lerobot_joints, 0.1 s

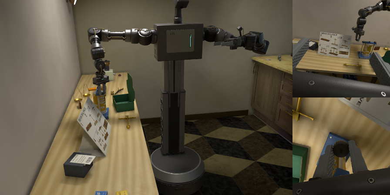R joints 57 100 -82 114 -65 -4 -115, 251 -609 1049, 0 0 -100, 61 -79 0, 27. L joints 56 62 -40 120 -32 36 -105, 454 170 1387, 1 -100 -7, -99 0 -13, 110. Torso joints 925. Base. Camera 2006 -490 1637, -93 11 -35, 13 99 -3
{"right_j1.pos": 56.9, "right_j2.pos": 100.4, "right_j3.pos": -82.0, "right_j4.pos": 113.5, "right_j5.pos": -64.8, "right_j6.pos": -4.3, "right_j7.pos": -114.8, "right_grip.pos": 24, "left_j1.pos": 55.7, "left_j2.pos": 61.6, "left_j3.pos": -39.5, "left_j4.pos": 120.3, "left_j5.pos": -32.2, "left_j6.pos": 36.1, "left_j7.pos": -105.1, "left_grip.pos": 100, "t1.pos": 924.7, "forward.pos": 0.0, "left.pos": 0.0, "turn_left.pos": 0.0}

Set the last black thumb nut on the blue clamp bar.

{"right_j1.pos": 57.2, "right_j2.pos": 108.2, "right_j3.pos": -83.6, "right_j4.pos": 115.5, "right_j5.pos": -63.0, "right_j6.pos": -1.5, "right_j7.pos": -134.9, "right_grip.pos": 0, "left_j1.pos": 55.7, "left_j2.pos": 61.7, "left_j3.pos": -39.5, "left_j4.pos": 120.3, "left_j5.pos": -32.2, "left_j6.pos": 36.1, "left_j7.pos": -105.1, "left_grip.pos": 100, "t1.pos": 924.8, "forward.pos": 0.1, "left.pos": 0.0, "turn_left.pos": 0.0}
